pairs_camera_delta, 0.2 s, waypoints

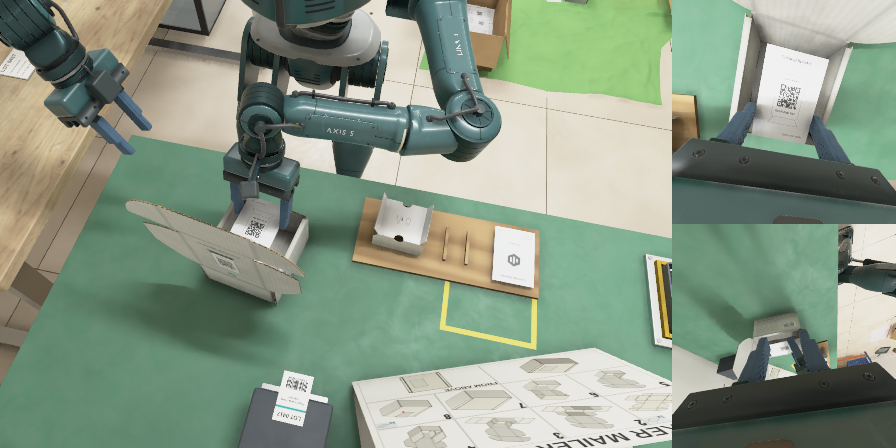R -315 -138 767, 37 57 73, 35 -82 45, 40. L -127 -18 838, -12 67 73, -94 -32 14, 73. Base. Camera 829, 3 -48 -88

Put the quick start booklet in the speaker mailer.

R: position x=+0 y=+0 z=+0 | L: position x=-4 y=+29 z=+31 rotation rx=+0.1 ry=+0.2 rz=+0.5 grip=-3
